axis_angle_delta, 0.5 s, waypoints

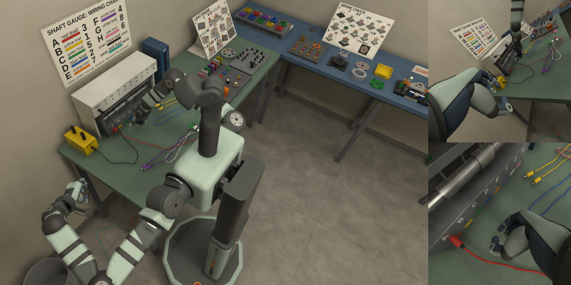R 614 -151 921, 43 55 -72, 11 -82 -56, 7, tips 14 25 91, 15 53 92, 5 37 63, -8 34 56. L 392 302 1100, 4 -41 -91, -67 67 -33, 14, tips 14 -21 90, 14 -58 92, 5 -37 62, -8 -34 56. Base. Camera -226 521 2106, 28 -55 -79, -84 -53 8

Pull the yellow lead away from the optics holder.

right position: -1.7 -13.5 1.1; rotation: -0.44 0.08 0.89 35.1; gripper: 0.8; thumb: 0.0 0.0 0.0; index: 0.0 0.0 0.0; middle: 0.0 0.0 0.0; ring: 0.0 0.0 0.0
left position: 0.0 0.0 0.0; gripper: 1.3; thumb: 0.0 0.0 0.0; index: 0.0 0.0 0.0; middle: 0.0 0.0 0.0; ring: 0.0 0.0 0.0
base: 0.0 0.0 0.0
